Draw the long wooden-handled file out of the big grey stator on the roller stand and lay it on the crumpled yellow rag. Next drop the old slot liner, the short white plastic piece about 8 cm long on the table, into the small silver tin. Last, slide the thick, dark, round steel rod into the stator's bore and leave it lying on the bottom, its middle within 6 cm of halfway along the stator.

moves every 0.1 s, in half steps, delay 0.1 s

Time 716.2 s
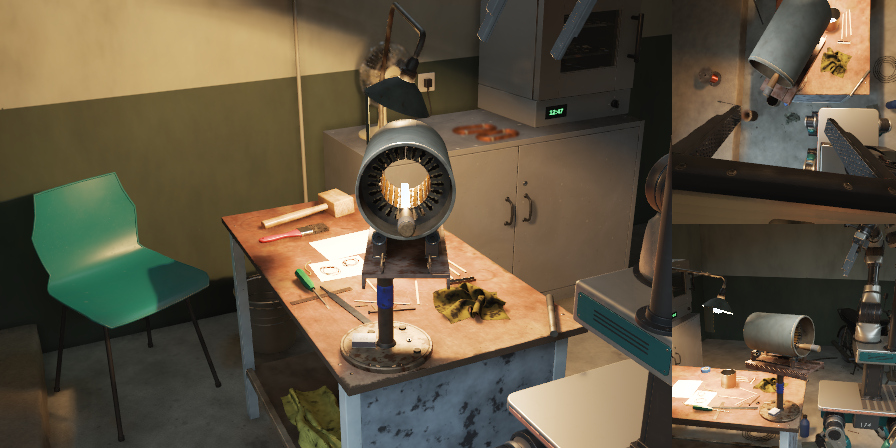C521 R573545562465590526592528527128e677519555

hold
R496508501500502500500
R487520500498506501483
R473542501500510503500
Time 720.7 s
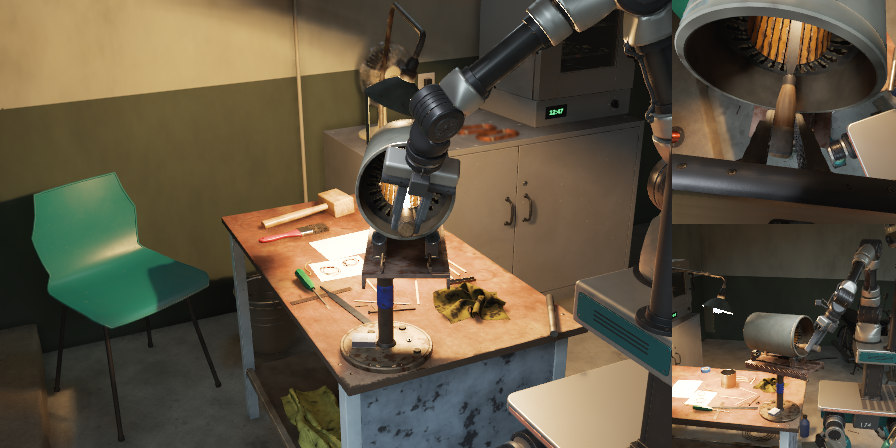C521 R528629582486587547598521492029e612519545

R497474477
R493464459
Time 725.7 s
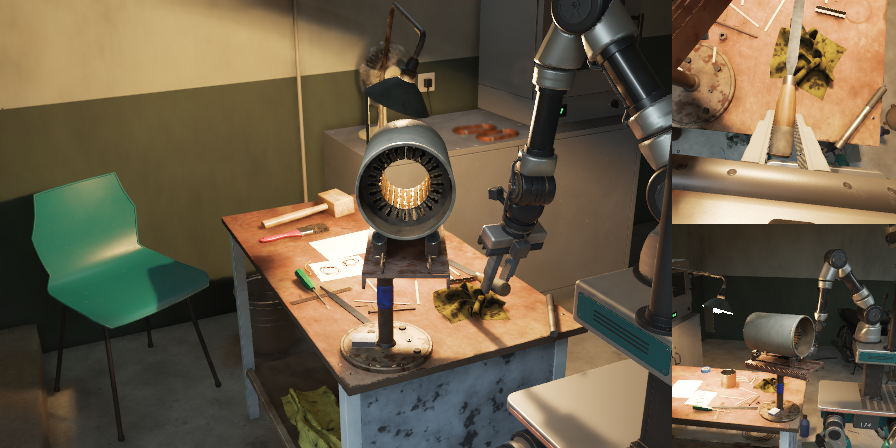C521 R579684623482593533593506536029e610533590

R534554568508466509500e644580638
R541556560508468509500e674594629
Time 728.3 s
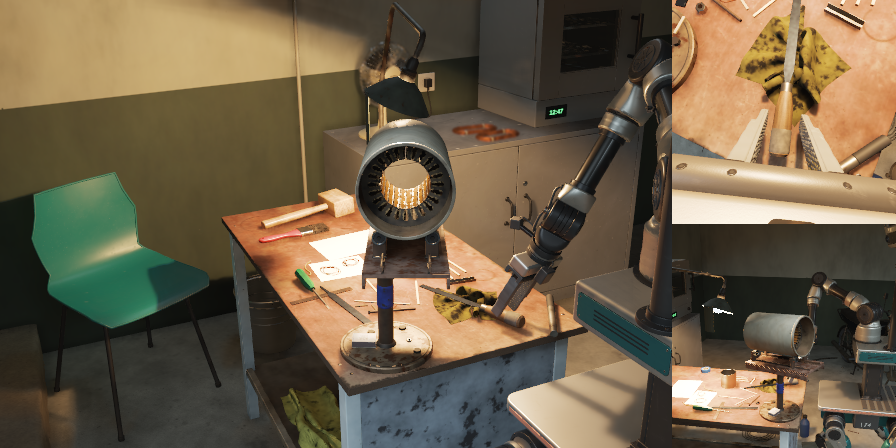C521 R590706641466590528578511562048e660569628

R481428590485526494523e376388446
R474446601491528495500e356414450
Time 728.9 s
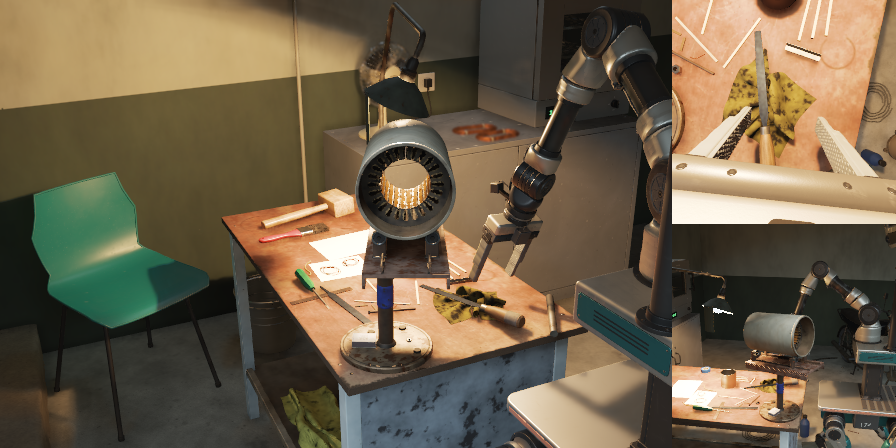C521 R586695664476594525590512542098e632549617

R452514632516532487500e300568451
R455516622517528486500e320584450
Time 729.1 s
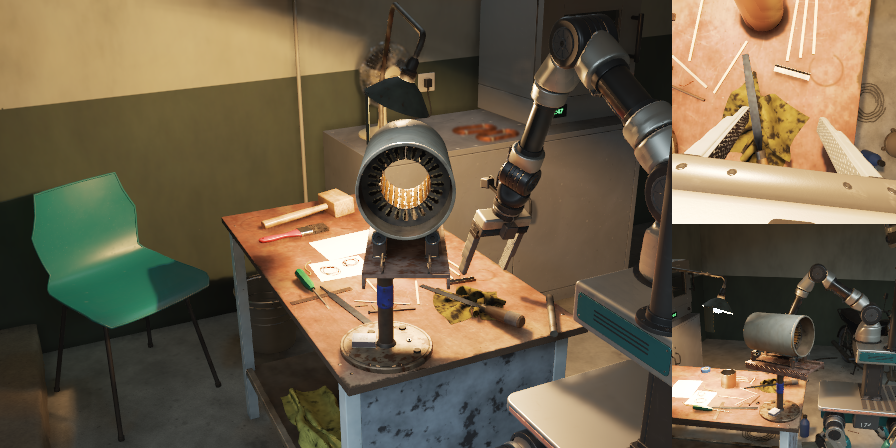C521 R582696675480593530593509535104e615551614

R462514596516522487500e362582457
R472512567514514491500e407564468
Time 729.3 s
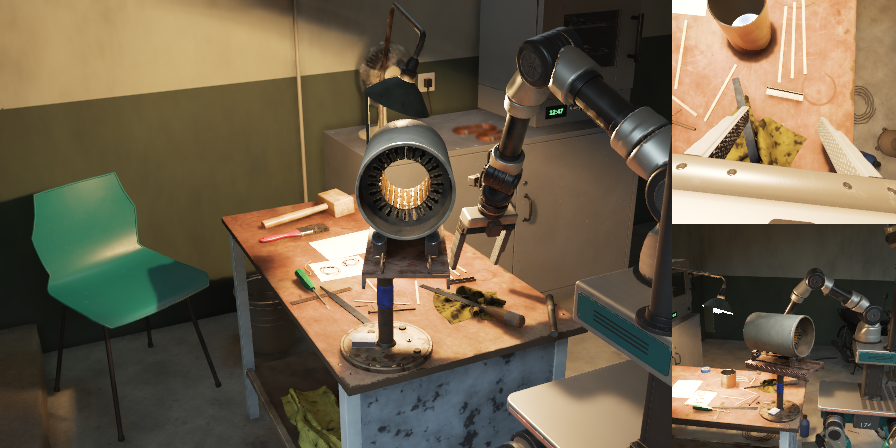C521 R578697684486593535596504528104e600557610

R485510538509508495500e448542480
Re477520491
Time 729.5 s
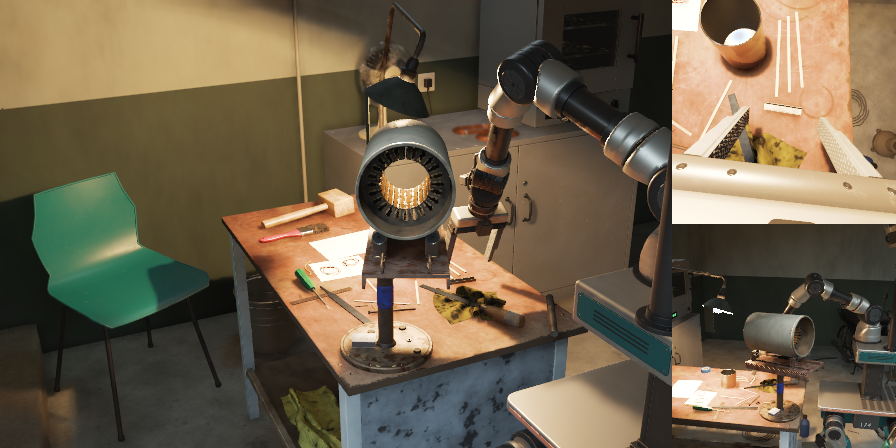C521 R576698690489592539597501524104e590563607

hold
hold
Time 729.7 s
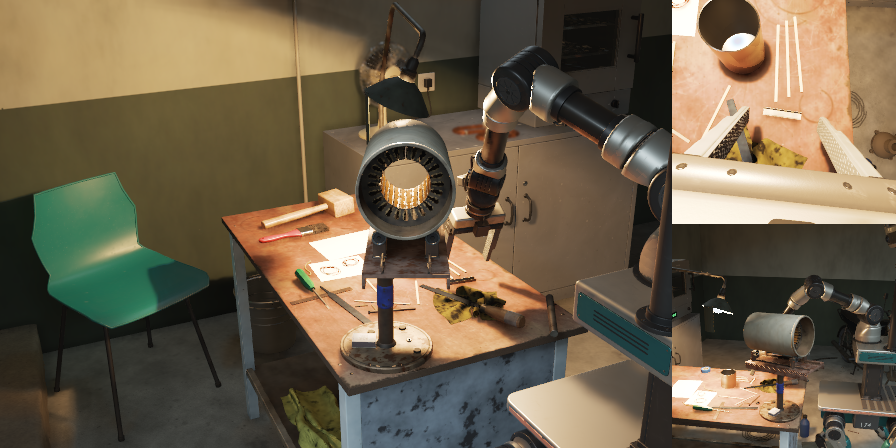C521 R575698691490591540597500523104e587566606

hold
hold
hold
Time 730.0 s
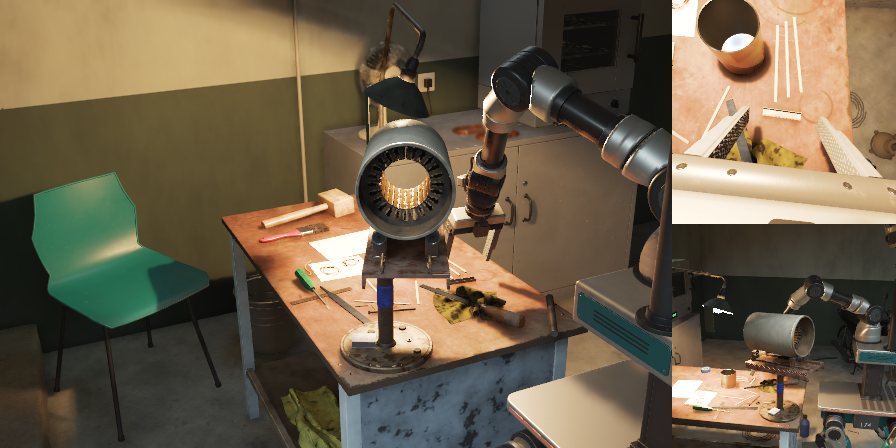C521 R576698691490591540597500523104e587566606

R500508503
R498516507500502500494
R496532514
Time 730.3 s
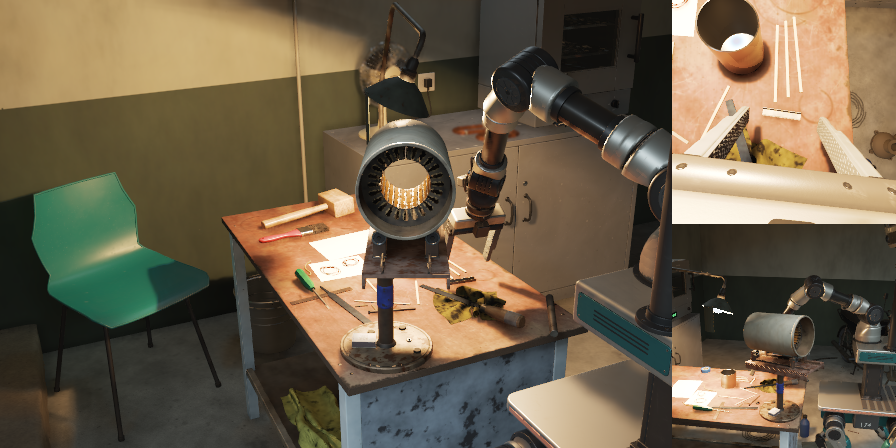C521 R575699691490591540597500523104e587566606

R495544519500502500492
R495554519500502500500
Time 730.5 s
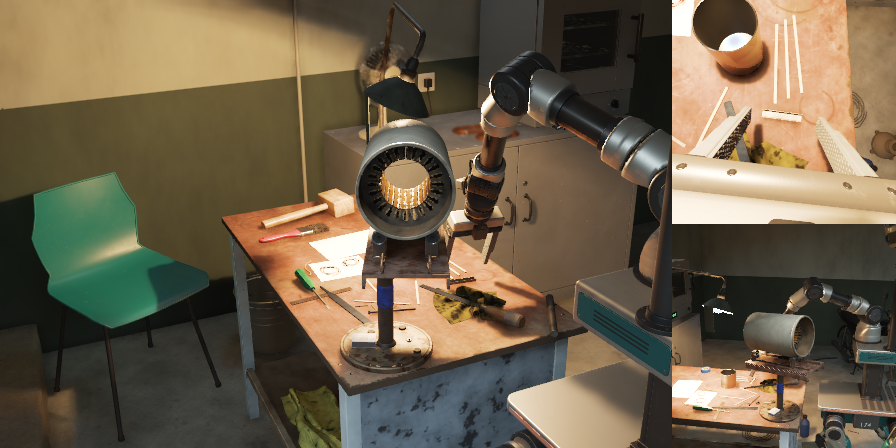C521 R575701692491591540597500522096e587568606

R495556519500502500500
R496552514
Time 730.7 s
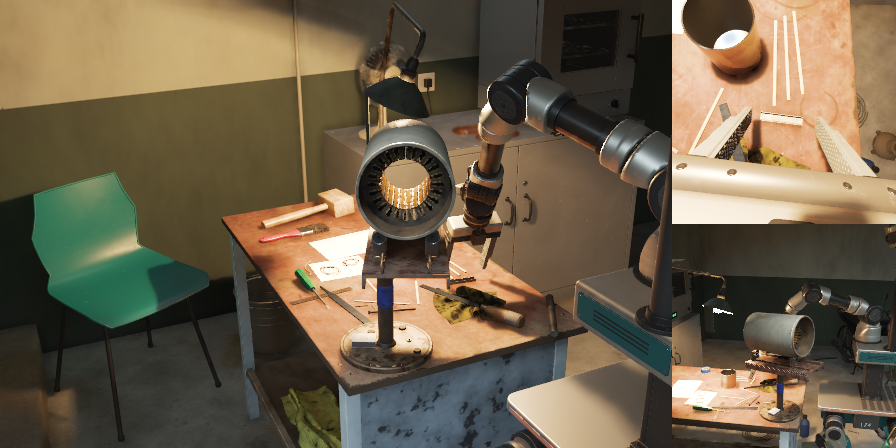C521 R575706694491591540598500522096e586573608

R498542510
R498530504
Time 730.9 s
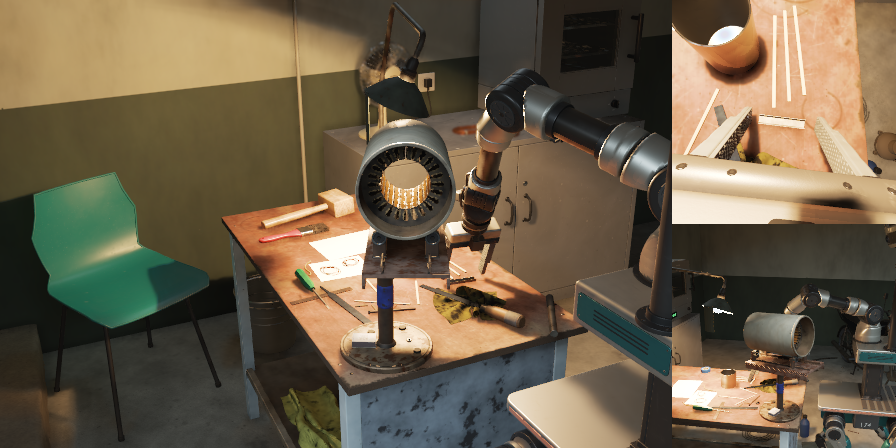C521 R575710695491591540598500521096e585577609

R498520501
hold
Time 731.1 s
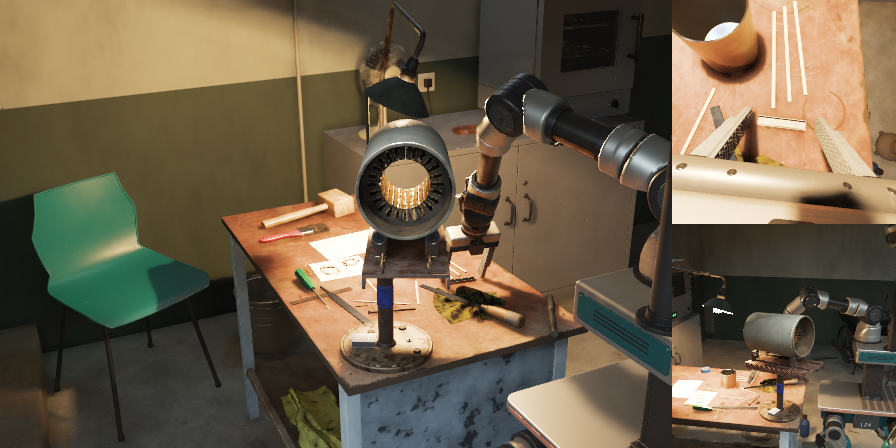C521 R574712696491591540598500521096e586580611

hold
hold
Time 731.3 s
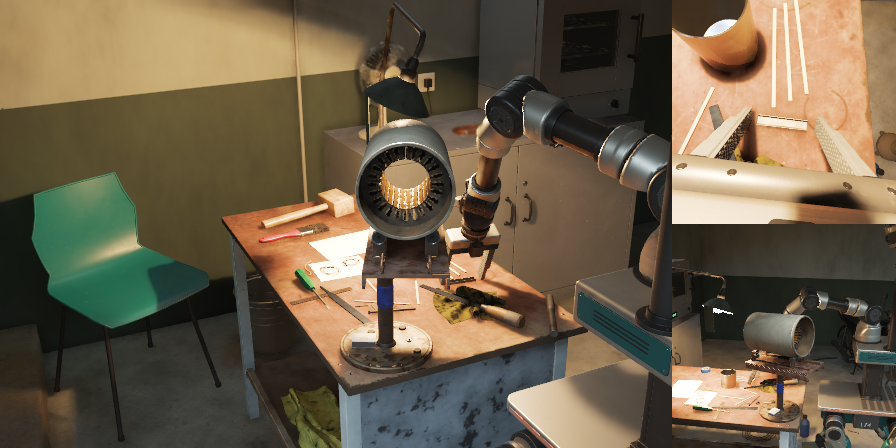C521 R574713695491591540598500521096e586581611

hold
R501500502500500500477
hold
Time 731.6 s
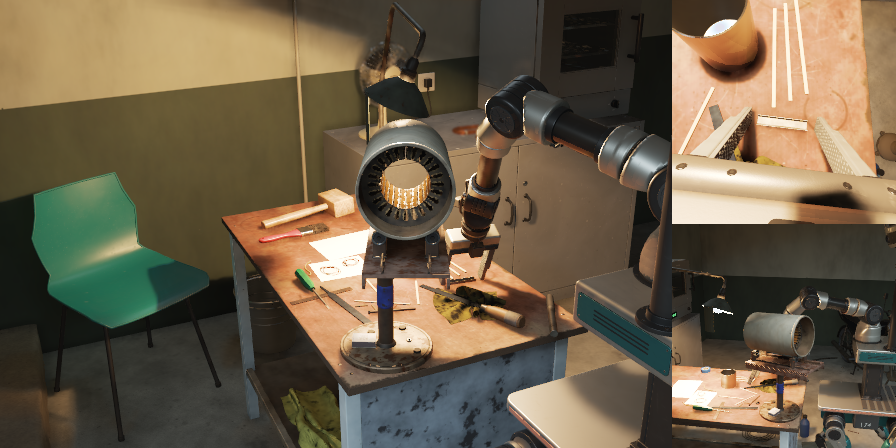C521 R574713695491591540598500521096e586581611

hold
R500500500
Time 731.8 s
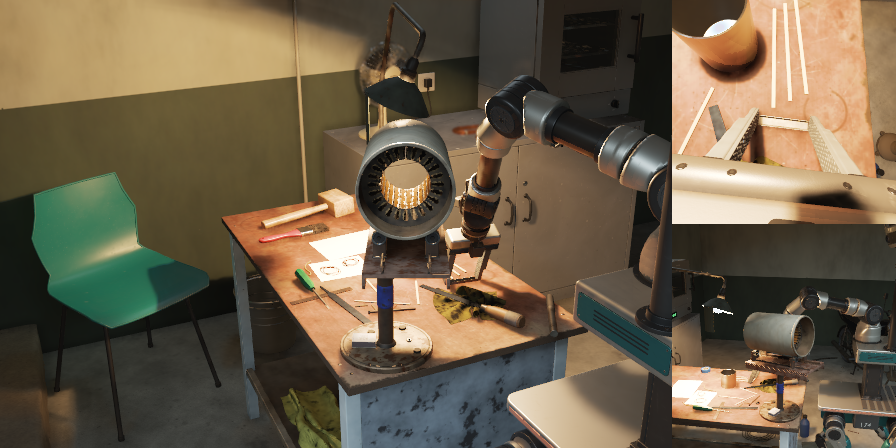C521 R574713696491591540598500521076e586581611

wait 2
R500492500e500496500
R498484501e502486496
R493464503500496500500
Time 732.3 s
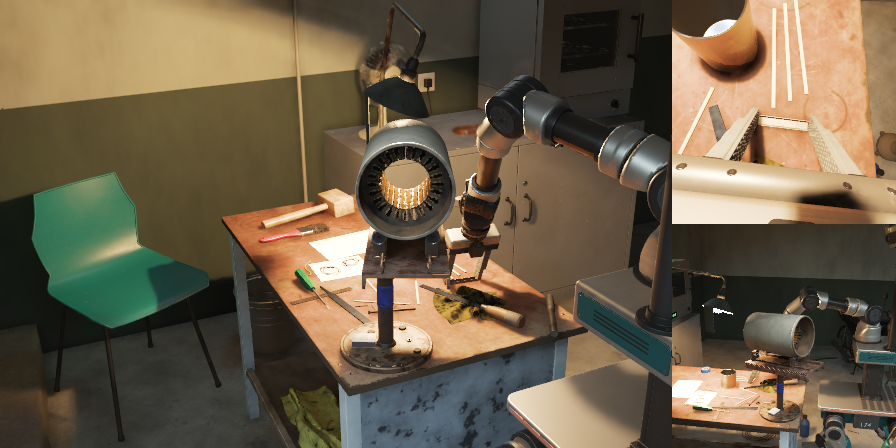C521 R574713696491591540598500521076e586581611

R485448507501492502500
R472428513501482502500
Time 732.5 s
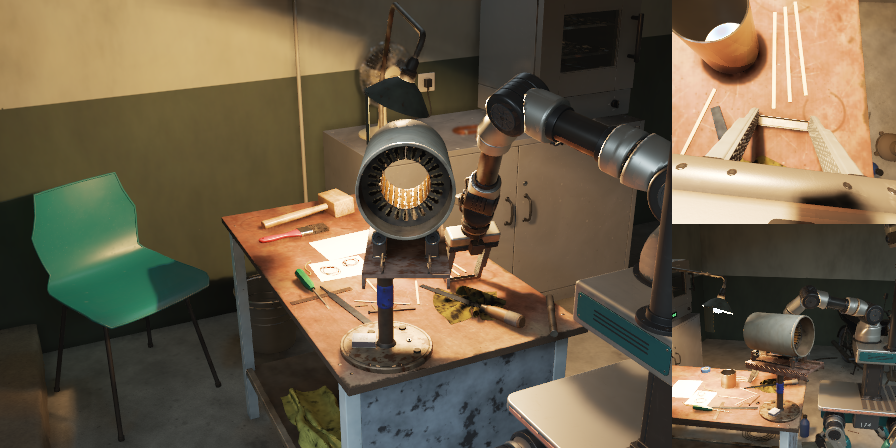C521 R574711696491591540598500522076e586579611

R458412518503474503500
R446404526503466503500
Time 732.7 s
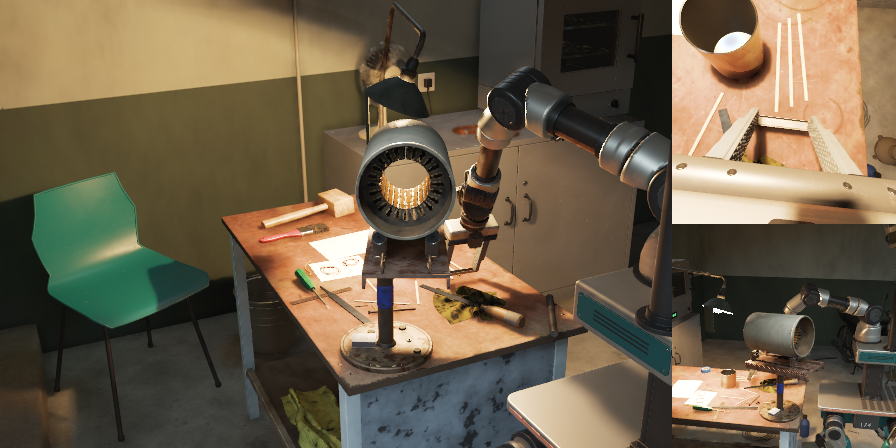C521 R572706697489591540597500525076e587575610

R436404532504460505500
R429412540505458503500
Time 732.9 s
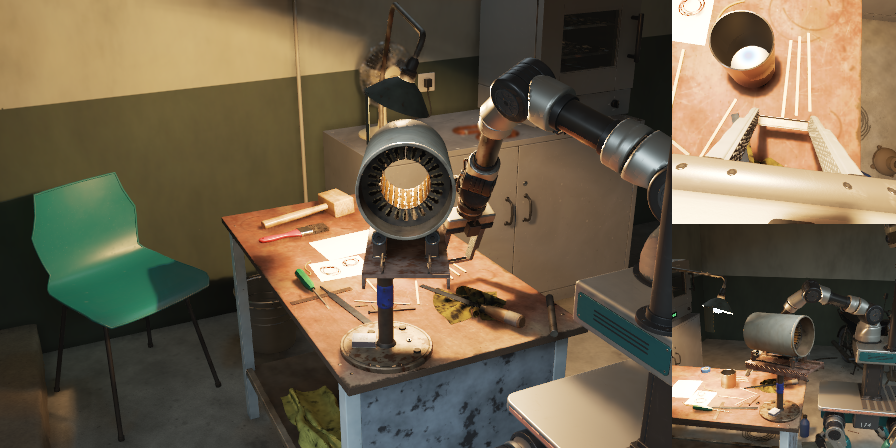C521 R568698698485590540594501534076e588571609

R424424543507456505500
R420444547507456505500
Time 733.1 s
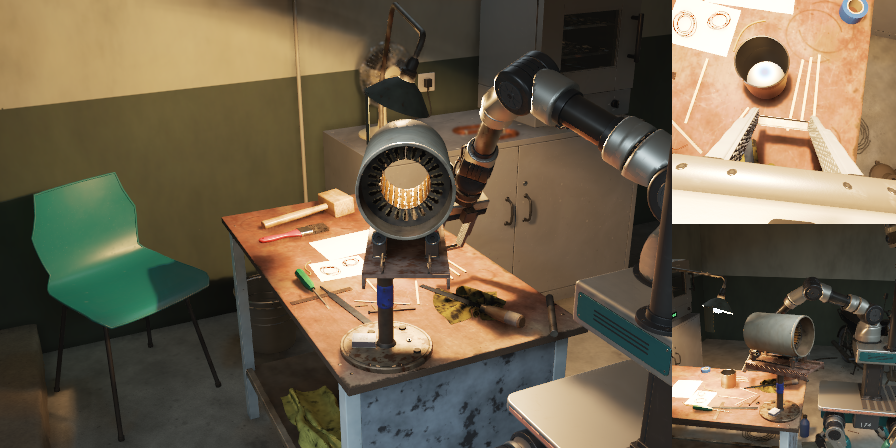C521 R563691701479590539589502545076e590568609

R418462548508456504500
R421482549508460504500
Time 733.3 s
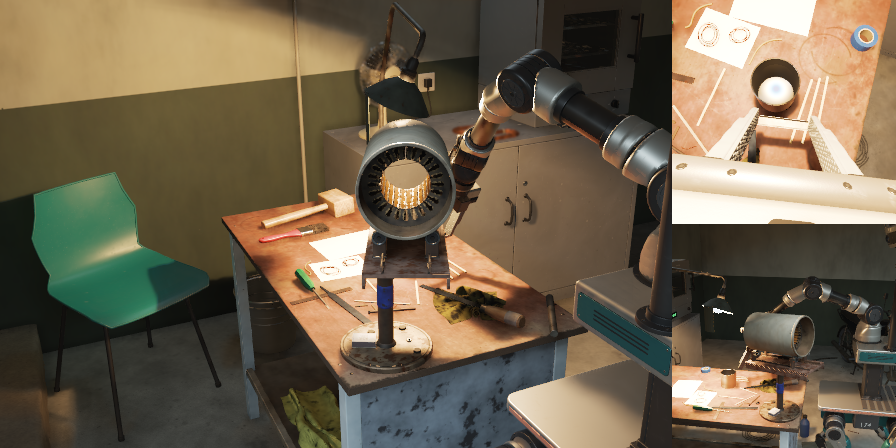C521 R556685705473589538583501556076e591569610

R429492545508464504500
R444502535507472505500
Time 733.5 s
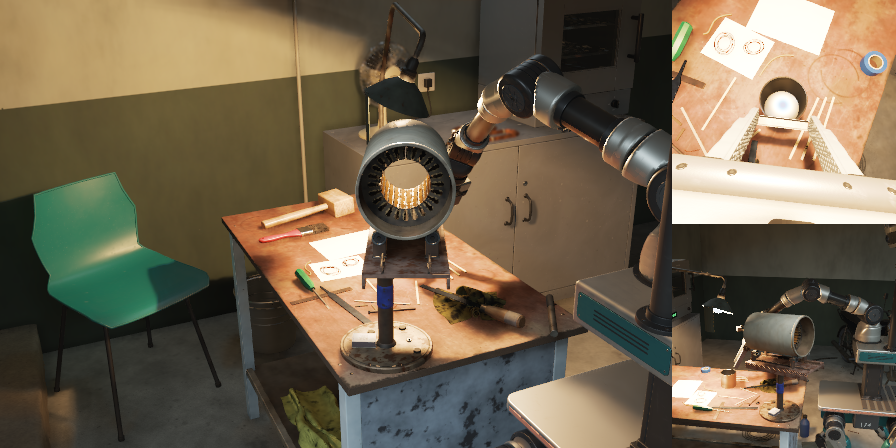C521 R550683709468588536576501565076e592572613

R459504526505480503500
R476504515
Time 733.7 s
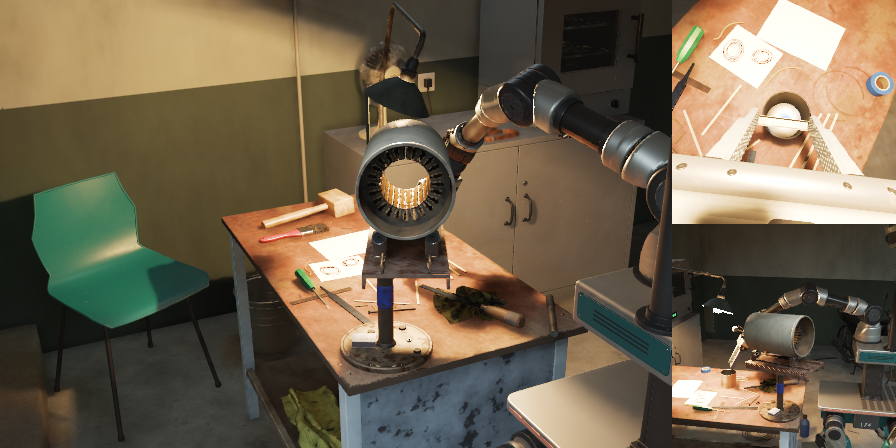C521 R545683713464587534570500572076e593577615

hold
R497502503501498502500
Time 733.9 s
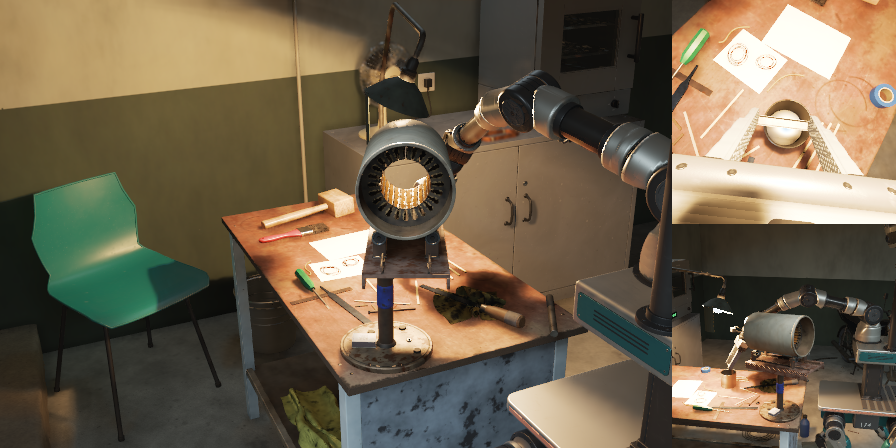C521 R542683714462586534567500575076e593580617

hold
R500500500
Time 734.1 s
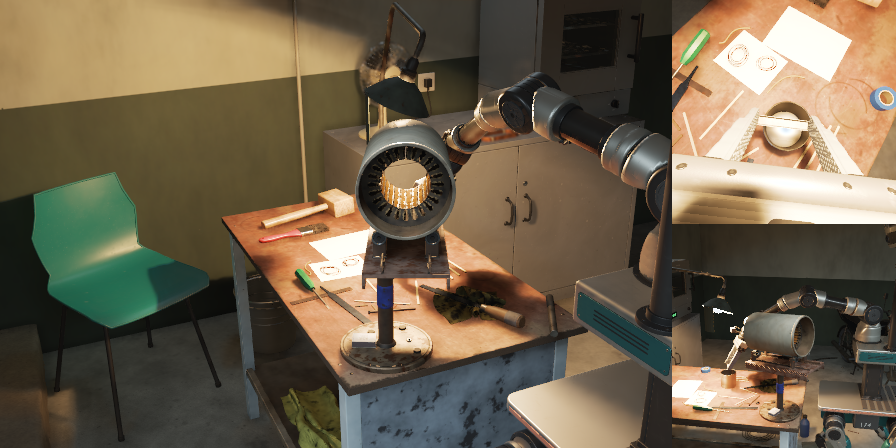C521 R542684714462586534566500575076e593580617

hold
R498506501
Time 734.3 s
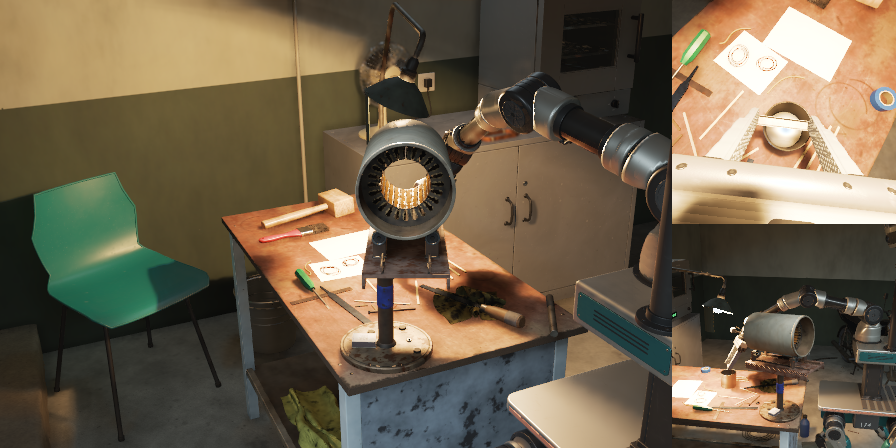C521 R542684714462586534566500575076e593580617

R498518501
R498534501
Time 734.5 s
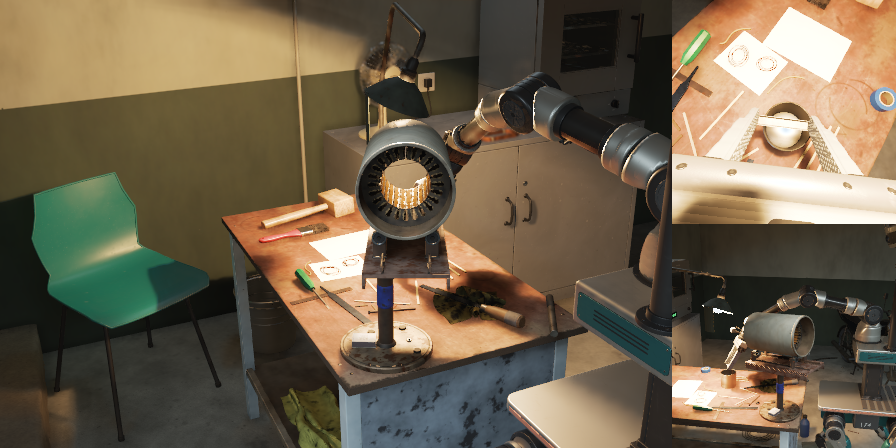C521 R541684715462586534566500575076e594580617

R498544501
R500540500
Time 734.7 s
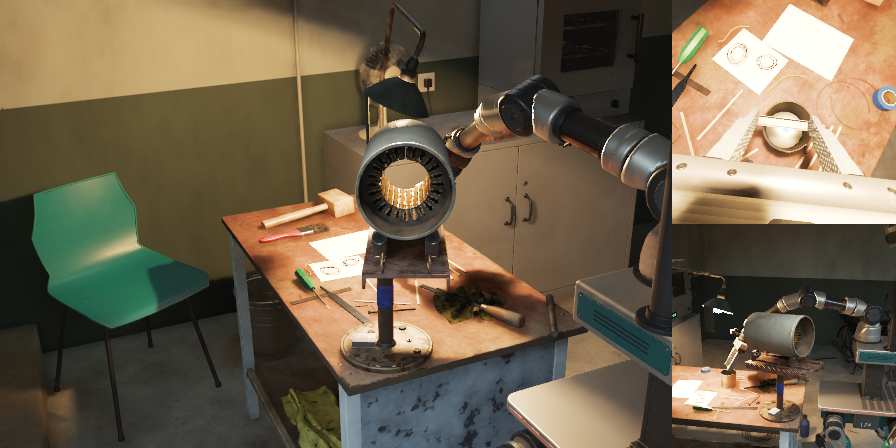C521 R541687715462586534566500575076e593582618

R500526500
R500512500500500500512
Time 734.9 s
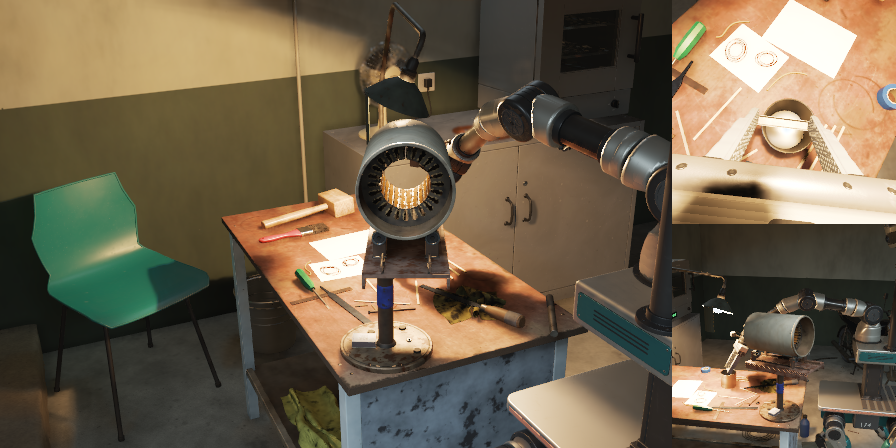C521 R541690715462586534566500575076e593585618

R500504500
hold
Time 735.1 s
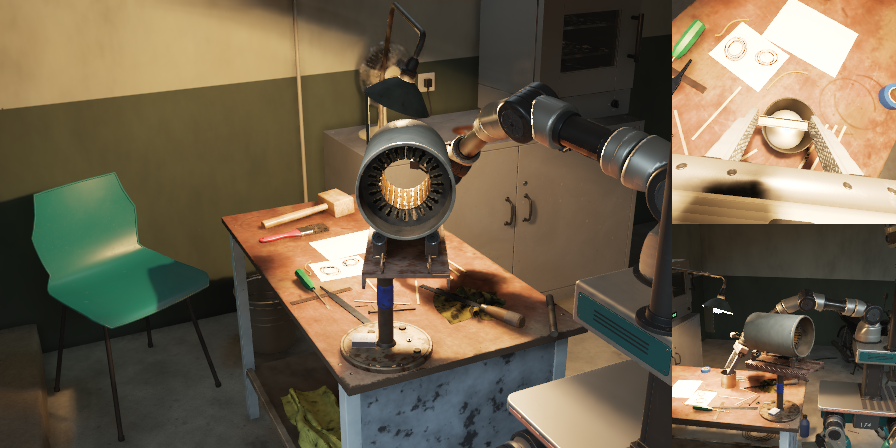C521 R541691715462586534566500575087e593586619

hold
hold
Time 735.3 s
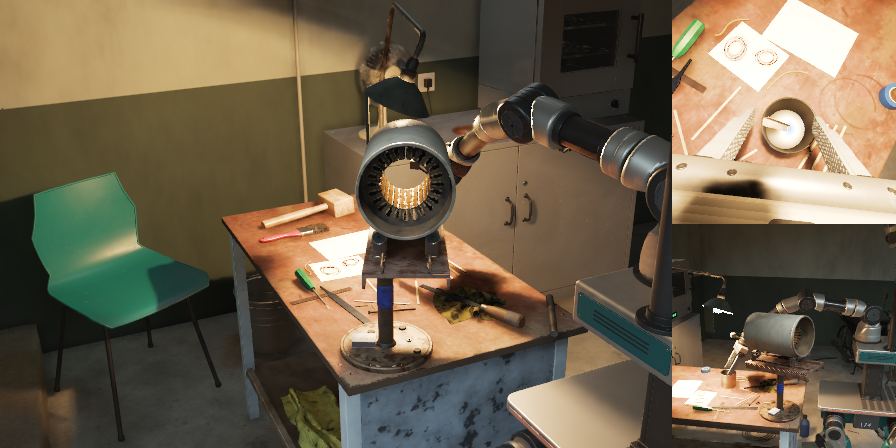C521 R541691715462586534566500575088e593586619

hold
hold
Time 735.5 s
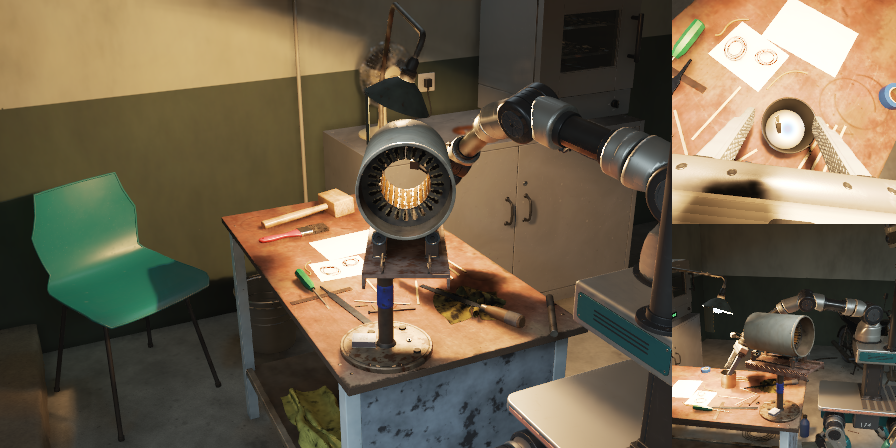C521 R541691715462586534566500575088e593586619

hold
hold
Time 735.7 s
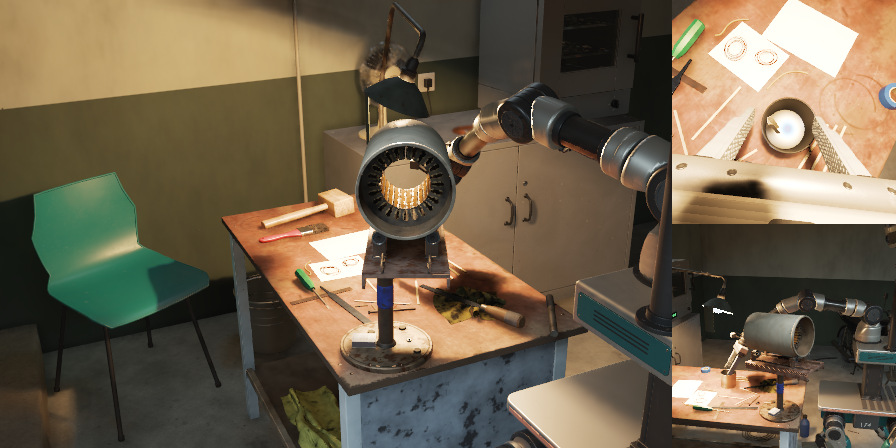C521 R541691715462586534566500575088e593586619

hold
hold
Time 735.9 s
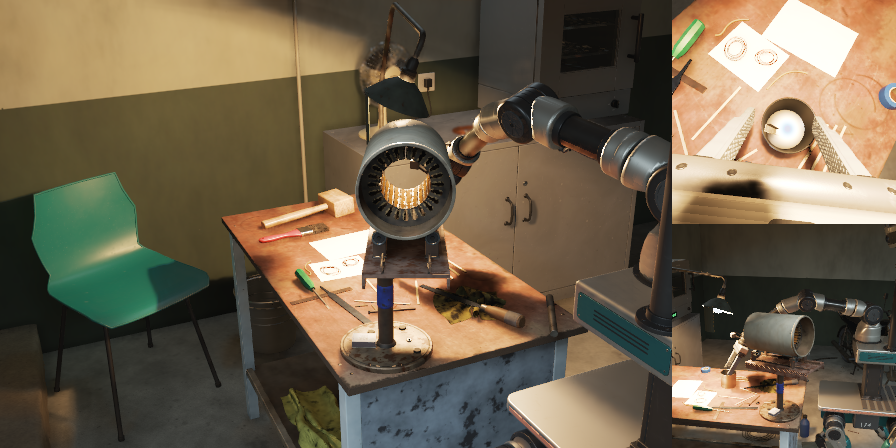C521 R541691715462586534566500575088e593586619

hold
hold
R500488500
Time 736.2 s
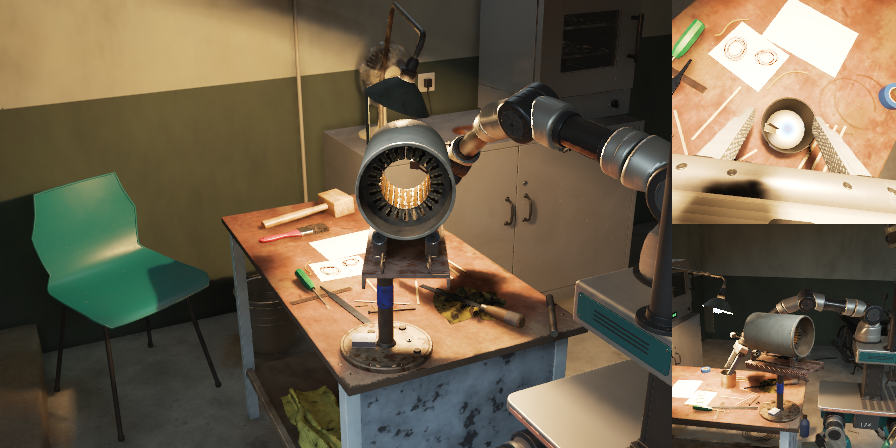C521 R541691715462586534566500575088e593586619

R502478499500502500500
R515464493500506500500
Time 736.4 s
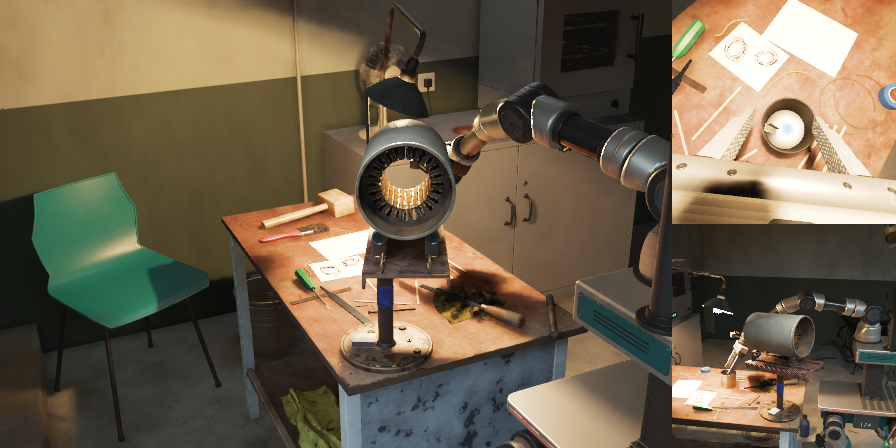C521 R541690715462586534566500575088e593585619

R531462485499512498491
R560464472497524497500
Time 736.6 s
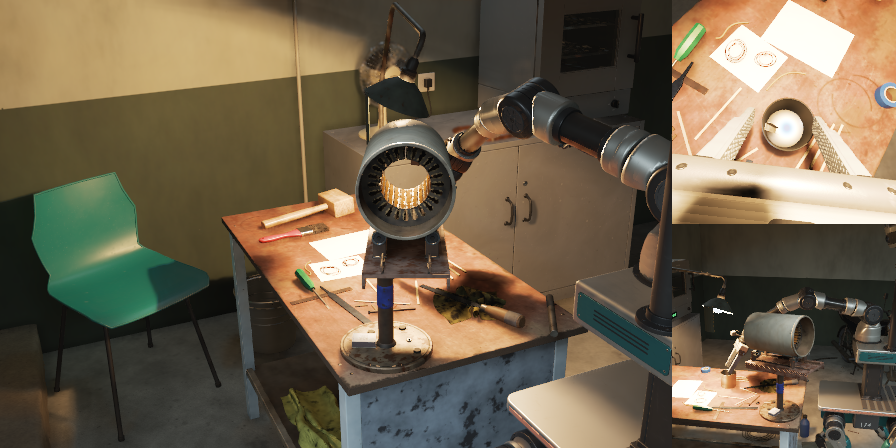C521 R542687714462586535567500574087e593583618

R586474456497536497491e505406465
R616492439496548495500
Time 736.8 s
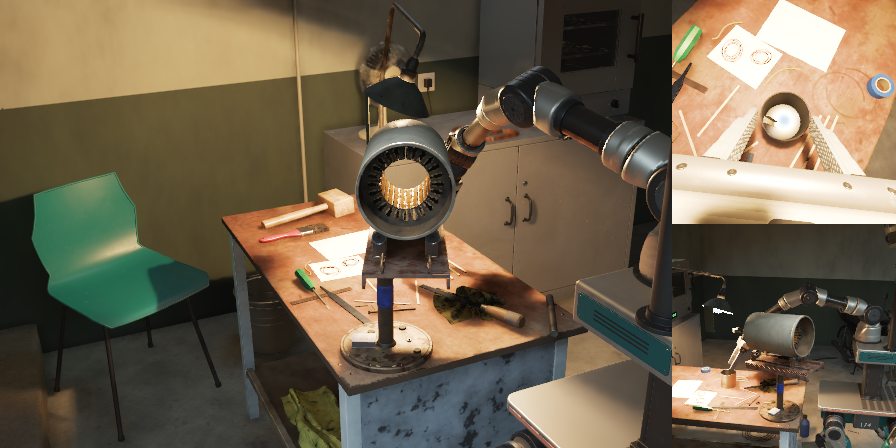C521 R547684712465586536572500569070e593577616

R636506423496556495490
R643516410498560494500
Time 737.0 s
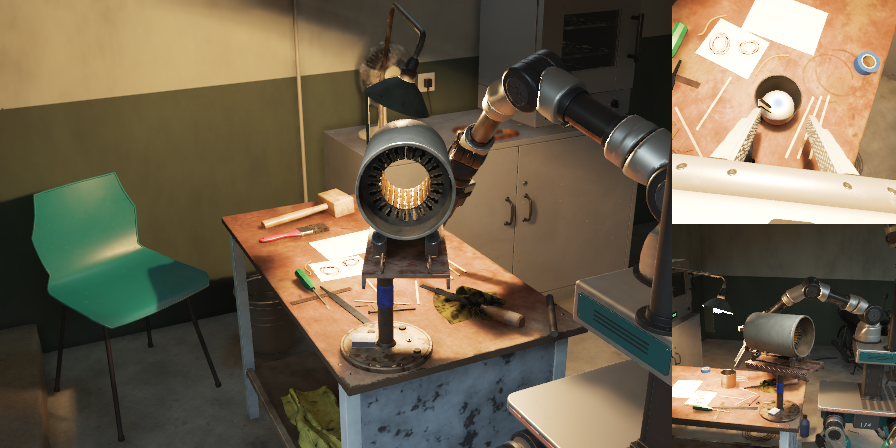C521 R557684707471587540581500559061e594569613

R643518400499562493490
R638520388504560492500
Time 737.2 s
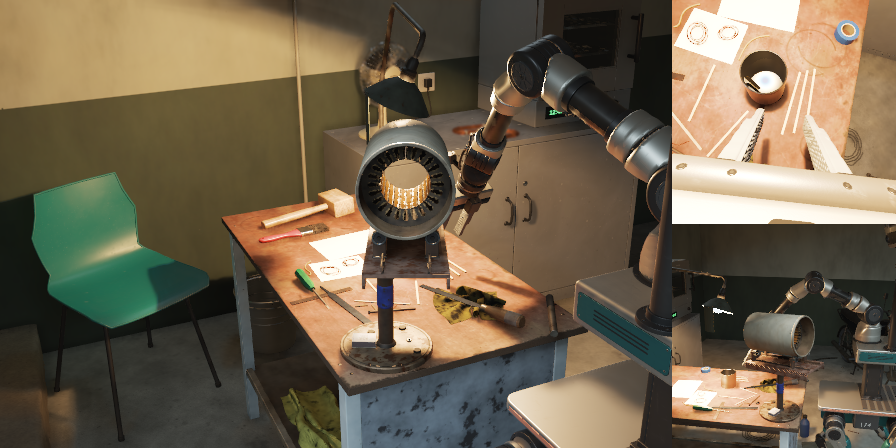C521 R568685700479587544590499544051e595561609

R631520378505558491494e569430493
R622520368509554492500e583442507
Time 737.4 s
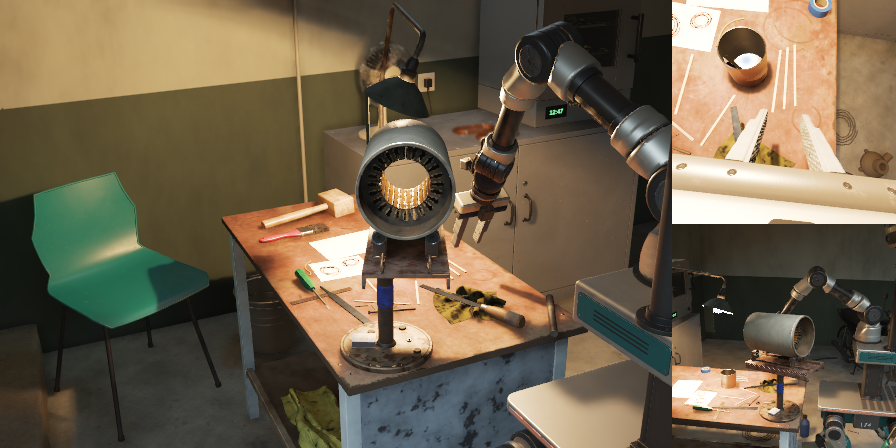C521 R579686691489587548596497528044e598555607

R611520361512550493500
R599522358516544497500
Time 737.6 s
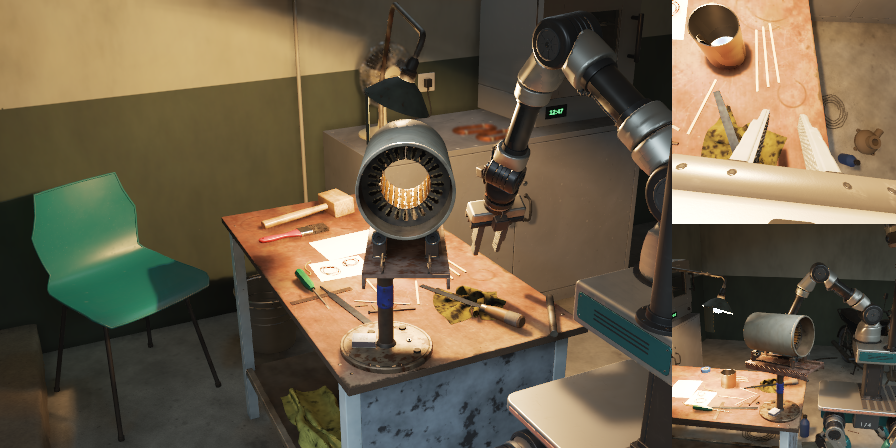C521 R589688680498586551599494513044e606549608

R590524360521538501500
R585532361525532503500
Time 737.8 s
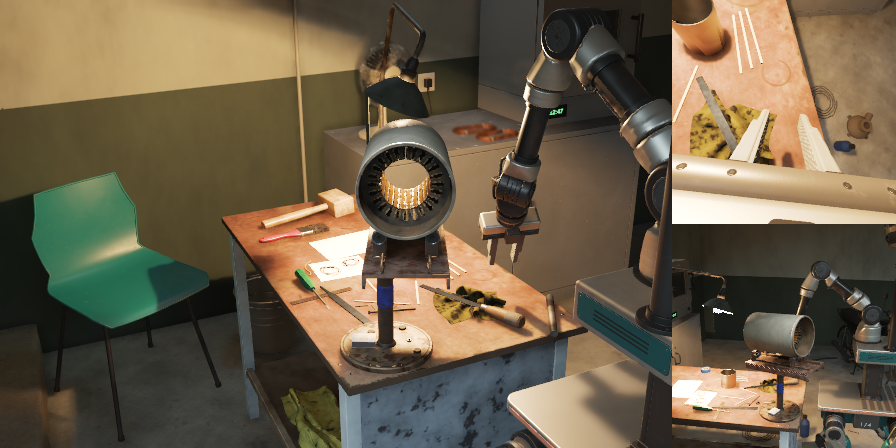C521 R597690669506583555600493500044e610547608

R579536363528528506500
R570538374526522507500
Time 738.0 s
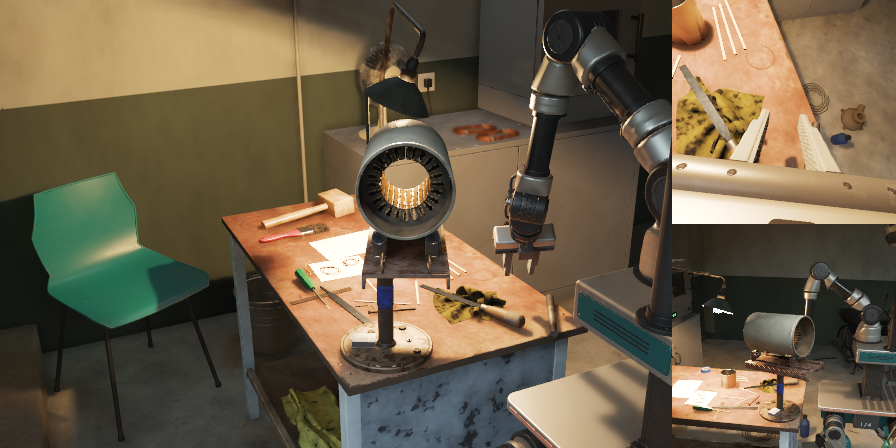C521 R604693657510579560599494491044e611548610

R563538387523518507500
R550532413519512505500
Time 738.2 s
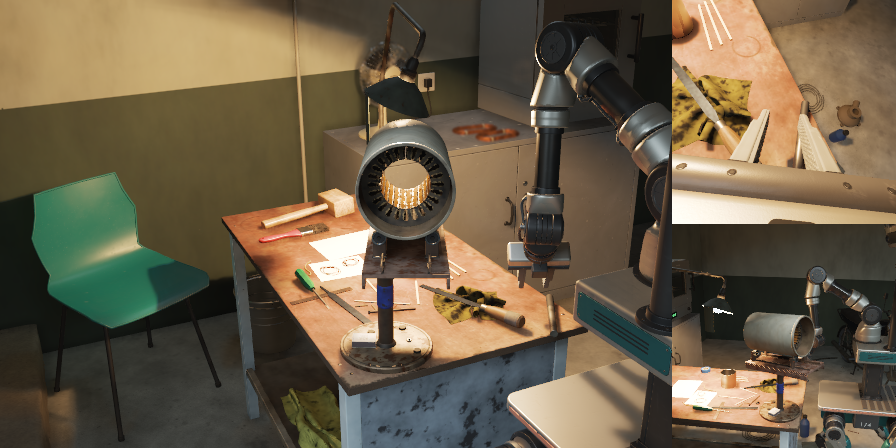C521 R610696647513575565599497484044e609554613

R536526437515508503500
R522514464
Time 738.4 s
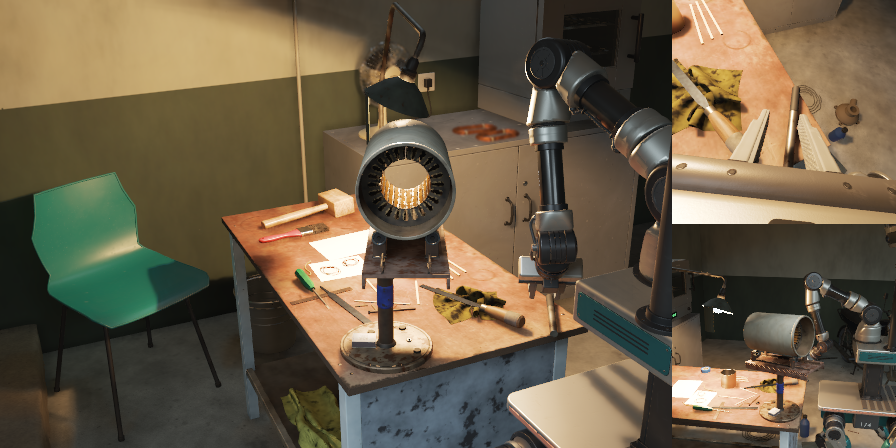C521 R614698639514572569598499481044e606562616

hold
R503502495
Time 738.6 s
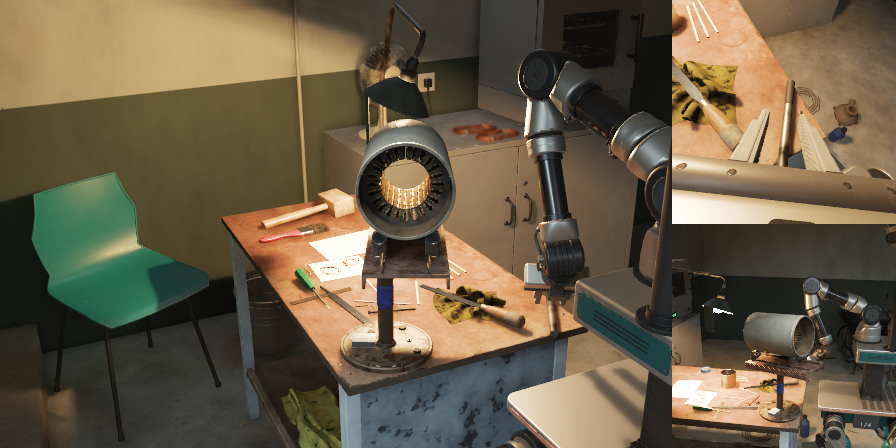C521 R616700636514570570598500480044e603567618

hold
hold
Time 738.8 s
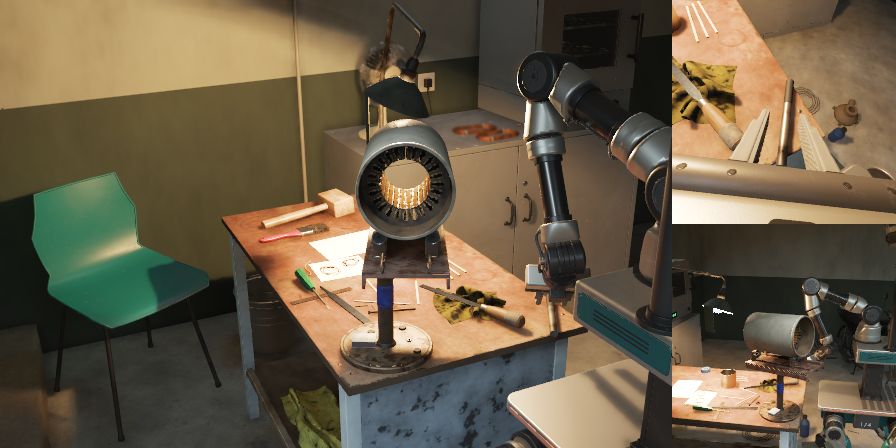C521 R616700636514570570598500480044e602568618

hold
R502510496
R502520490500500500494
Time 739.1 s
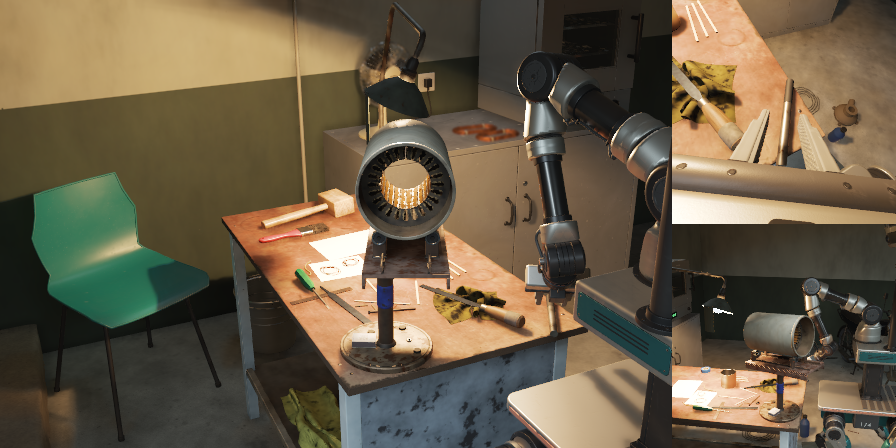C521 R616700636515570570598500480044e602568618

R506534485
R506544482
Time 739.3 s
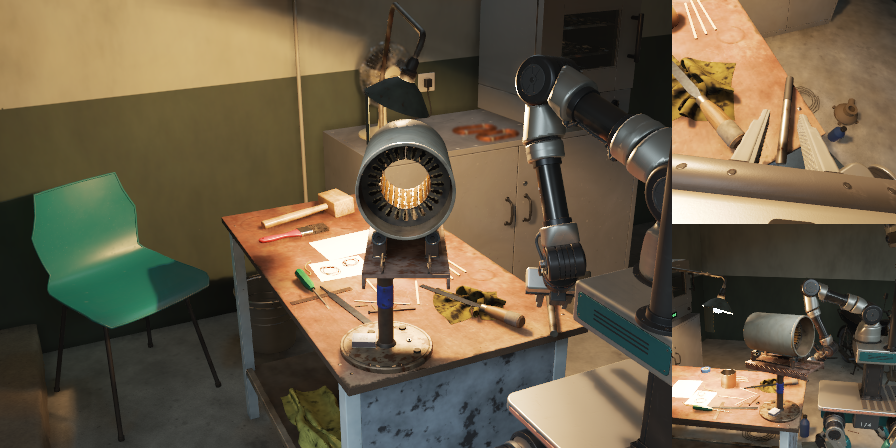C521 R616702635515570570598500480038e602570619

R506552482
R506552485
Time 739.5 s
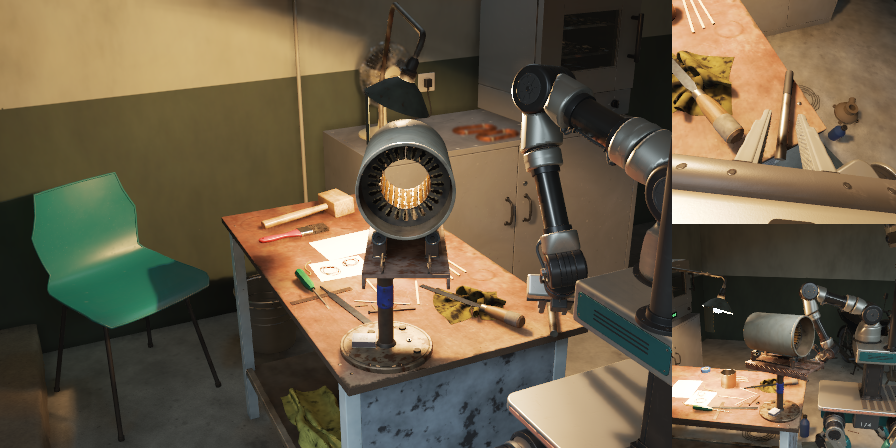C521 R617705634515570570598500480038e600575620

R504542492
R503528495
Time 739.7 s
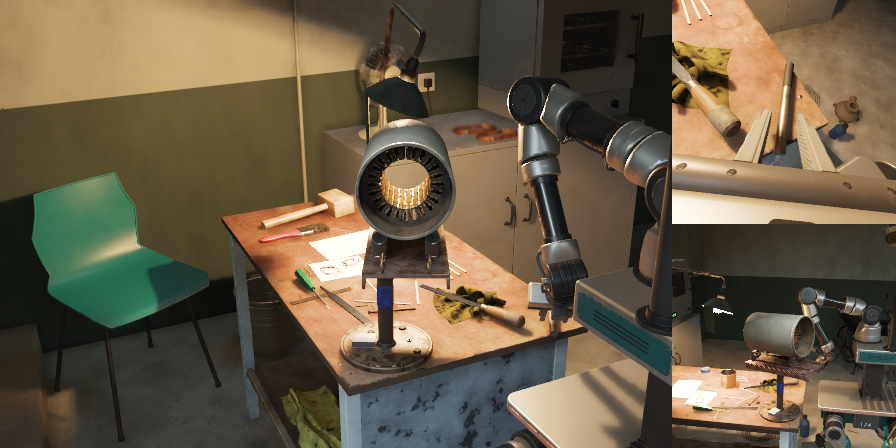C521 R617710633515569570598500480038e599580621

R500516497
hold
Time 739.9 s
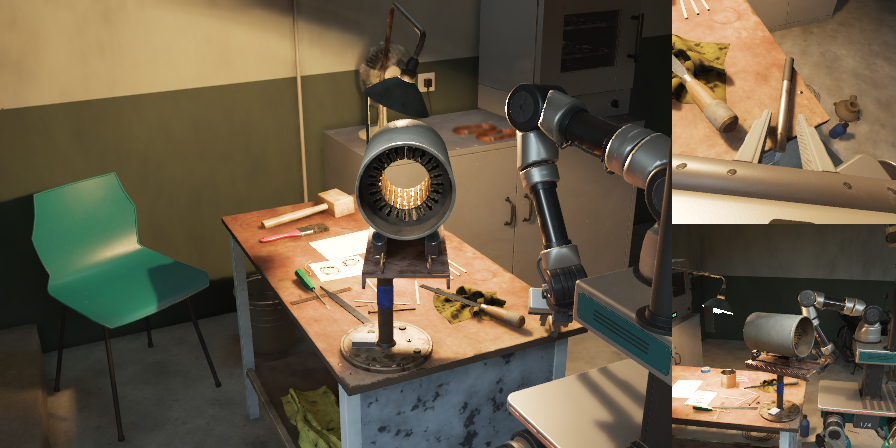C521 R617712632515569570598500480038e598584621

hold
R500500500
